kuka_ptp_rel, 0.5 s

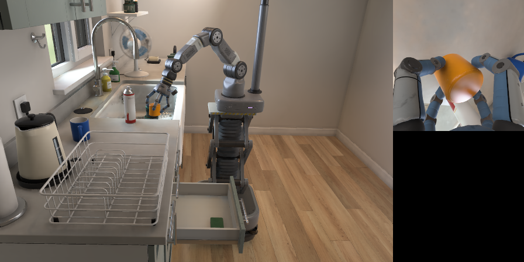R joints 51 39 85 2 26 41, 377 -430 551, 33 -38 -86, -12 -92 36, 53, tips 0 -33 122, 33 0 123, 0 33 122, -33 0 123. Torso joints 289. Camera 1755 -255 1035, -92 2 -40, 1 100 3

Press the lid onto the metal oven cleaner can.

PTP_REL {A1 -0.02, A2 0.31, A3 0.14, A4 0.01, A5 -0.46, A6 0.00}
GRIP(37.7)
SET_torso({t1 28.7})
